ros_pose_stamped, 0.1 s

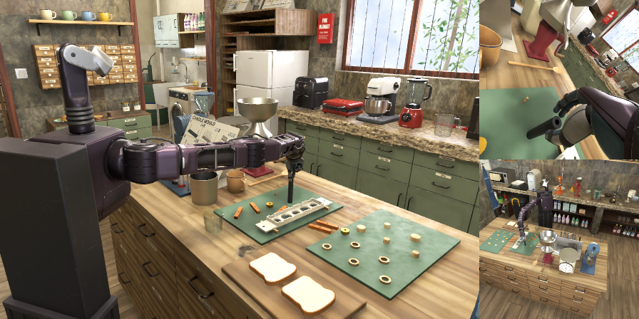R 639 -448 1022, 0 0 -100, 100 4 0, 30, tips 13 18 105, 20 61 105, 5 61 105, -8 34 56, -18 33 50. Base. Camera -611 -648 1537, 90 30 -33, 32 -95 -1
pose: {position: {x: 0.6385, y: -0.4476, z: 1.0221}, orientation: {x: -0.692, y: -0.722, z: -0.001, w: 0.000}}
gripper: {position: 0.0299}
thumb: {thumb_x: 0.0129, thumb_y: 0.0182, thumb_z: 0.1048}
index: {index_x: 0.0200, index_y: 0.0605, index_z: 0.1052}
middle: {middle_x: 0.0054, middle_y: 0.0609, middle_z: 0.1053}
ring: {ring_x: -0.0080, ring_y: 0.0337, ring_z: 0.0558}
little: {little_x: -0.0178, little_y: 0.0326, little_z: 0.0499}
base: {forward: 0.0000, left: 0.0000, turn_left: 0.000}

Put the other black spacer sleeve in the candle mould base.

pose: {position: {x: 0.6386, y: -0.4485, z: 1.0112}, orientation: {x: -0.692, y: -0.722, z: -0.001, w: -0.001}}
gripper: {position: 0.0302}
thumb: {thumb_x: 0.0127, thumb_y: 0.0183, thumb_z: 0.1048}
index: {index_x: 0.0201, index_y: 0.0608, index_z: 0.1052}
middle: {middle_x: 0.0054, middle_y: 0.0616, middle_z: 0.1052}
ring: {ring_x: -0.0080, ring_y: 0.0338, ring_z: 0.0560}
little: {little_x: -0.0176, little_y: 0.0326, little_z: 0.0499}
